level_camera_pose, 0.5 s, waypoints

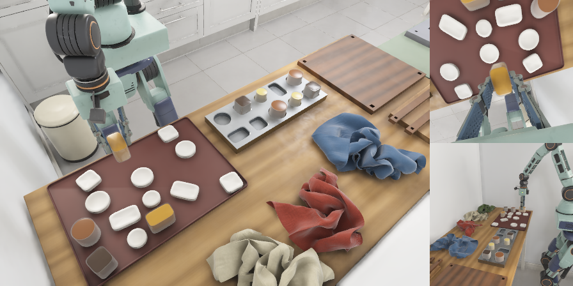R -230 544 433, 0 100 -1, -84 -1 -54, 37. Base. Camera 669, 2 78 62, 100 -2 0
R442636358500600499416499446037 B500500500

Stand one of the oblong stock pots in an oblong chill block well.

R484636387500600500417500445000
